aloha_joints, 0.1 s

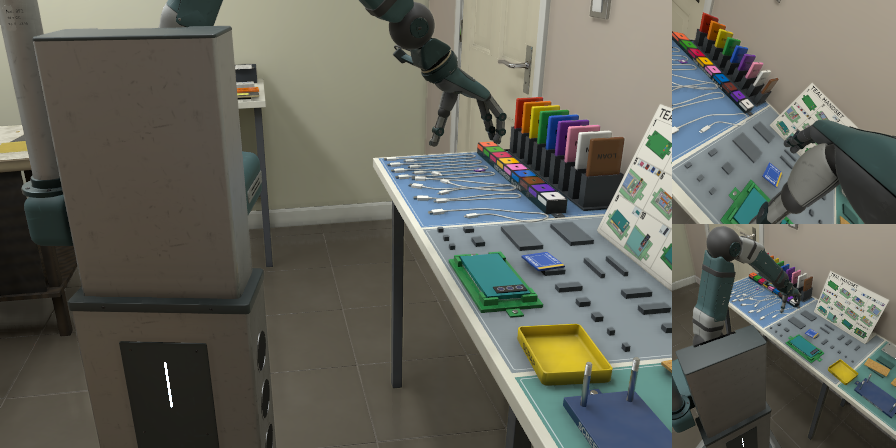R joints 71 13 123 7 3, 240 -468 247, 3 1 -100, 29 -96 0, 96, tips 15 -12 123, 21 106 124, 4 106 125. Torso joints 678. Base. Camera -958 -339 573, 92 9 -38, 8 -100 -3
[1.236, 0.229, 2.145, 0.122, 0.048, 1.00, 0.015, -0.012, 0.123, 0.021, 0.106, 0.124, 0.004, 0.106, 0.125, 0.678, 0.000, 0.000, 0.000]

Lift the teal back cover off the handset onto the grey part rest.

[1.233, 0.230, 2.144, 0.122, 0.050, 1.00, 0.015, -0.012, 0.123, 0.021, 0.106, 0.124, 0.004, 0.106, 0.125, 0.678, -0.040, 0.001, -0.067]
